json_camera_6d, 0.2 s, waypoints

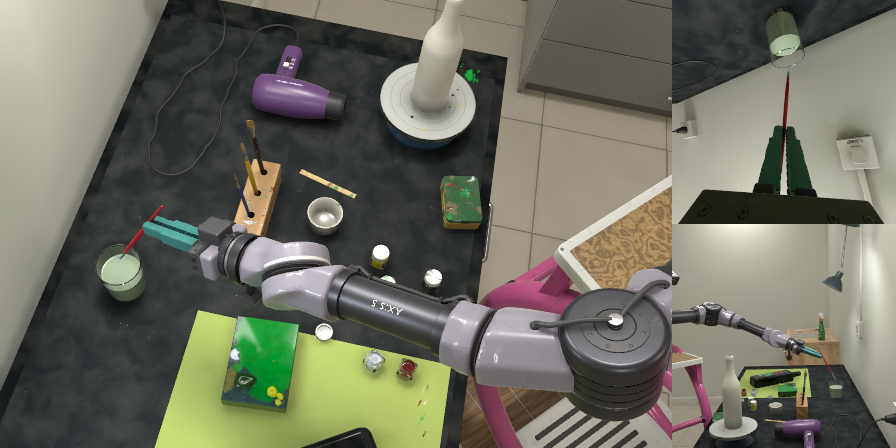R -257 4 1074, -85 -26 46, -52 53 -66, 5. Camera 1190, 6 -47 -88
{"arm": {"position": [-0.257, 0.004, 1.074], "rotation": [0.069, 0.803, 0.592, -0.523, 0.535, -0.664], "gripper": 0.005}}

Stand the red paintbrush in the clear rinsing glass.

{"arm": {"position": [-0.263, 0.015, 1.094], "rotation": [0.069, 0.803, 0.592, -0.522, 0.535, -0.664], "gripper": 0.000}}
